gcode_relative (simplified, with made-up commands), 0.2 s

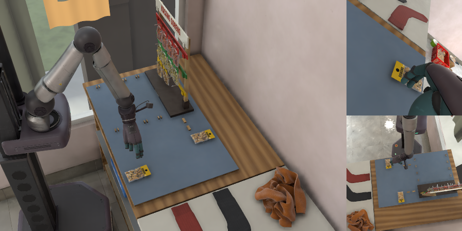R 430 -81 74, -1 0 -100, 12 -99 0, 69, tips 15 5 125, 24 88 125, 7 89 126, -10 40 66, -22 39 59. Base. Camera 360 -1272 1501, 14 69 -72, 98 -18 1

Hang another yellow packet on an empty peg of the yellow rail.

G91 G1 X-13.6 Y-43.7 Z-0.7 A-0.7 B5.0 C2.9 S69.2
